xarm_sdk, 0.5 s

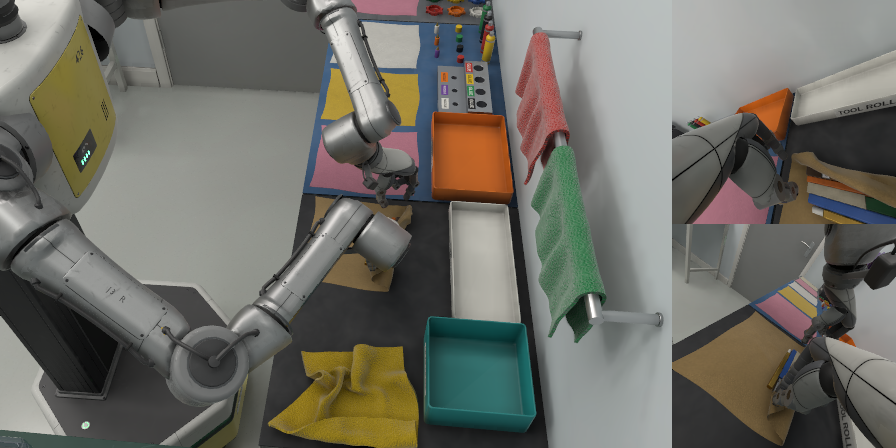R 624 -24 38, 0 2 -100, 5 100 2, 0, tips 17 43 136, 18 56 136, 7 48 68, -11 46 60. L 666 133 55, 1 0 -100, -86 -51 -1, 21, tips 14 -25 134, 17 -78 136, 7 -47 80, -11 -43 72. Base. Camera 608 -766 1036, -5 64 -77, 100 7 0
right.set_servo_cartesian([623.7, -23.8, 37.6, 179.0, -0.3, 177.3])
right.set_gripper_position(0)
right.move_thumb(17.1, 42.8, 135.5)
right.move_index(17.8, 56.5, 135.9)
right.move_middle(7.1, 48.5, 67.7)
right.move_ring(-10.7, 46.4, 59.7)
left.set_servo_cartesian([665.6, 133.1, 54.8, -179.2, -0.3, -59.3])
left.set_gripper_position(175)
left.move_thumb(14.4, -25.0, 134.2)
left.move_index(16.7, -78.3, 136.4)
left.move_middle(6.9, -46.8, 80.0)
left.move_ring(-10.6, -43.3, 71.5)
base.move(0.0, 0.0, 0.0)

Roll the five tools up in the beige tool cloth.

right.set_servo_cartesian([623.8, -24.0, 37.6, 179.1, -0.3, 177.3])
right.set_gripper_position(3)
right.move_thumb(19.6, 65.1, 126.8)
right.move_index(21.6, 36.0, 127.3)
left.set_servo_cartesian([677.2, 134.3, 54.5, -178.7, -0.5, -78.0])
left.set_gripper_position(167)
left.move_thumb(14.2, -25.1, 134.2)
left.move_index(16.5, -78.7, 135.9)
left.move_middle(6.9, -46.8, 80.1)
left.move_ring(-10.6, -43.9, 71.0)
base.move(0.0, -0.1, 0.0)
